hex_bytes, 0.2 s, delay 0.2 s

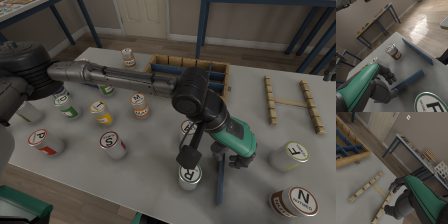R 412 269 278, 2 100 1, 9 -1 100, 40, tips 15 19 124, 24 74 126, 6 75 125, -10 41 66, -21 39 59. L 125 367 130, 0 100 0, -96 0 29, 17, tips 15 -31 124, 24 -63 125, 6 -63 125, -10 -40 66, -21 -39 60. Base. Head 17 43. Camera 1245, -4 79 61, 100 5 0

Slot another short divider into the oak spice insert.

80080080080080080093E8008008008008008008008008008008008008008008007FC7FD85E800800800D29800800800800800800800800800800800800800800800800800800800800
